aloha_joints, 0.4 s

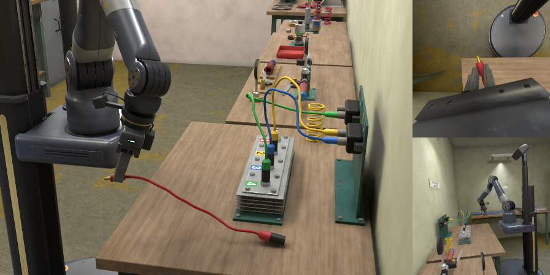R joints 51 37 92 -18 63 124, 267 -350 151, -32 -5 -95, -26 96 4, 14. Torso joints 492. Base. Camera 673 -1360 659, -20 91 -37, 98 21 0
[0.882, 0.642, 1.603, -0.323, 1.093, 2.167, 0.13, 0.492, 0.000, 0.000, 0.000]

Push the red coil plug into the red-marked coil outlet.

[0.901, 0.455, 1.516, -0.280, 1.272, 1.774, 0.00, 0.492, 0.000, 0.000, 0.000]
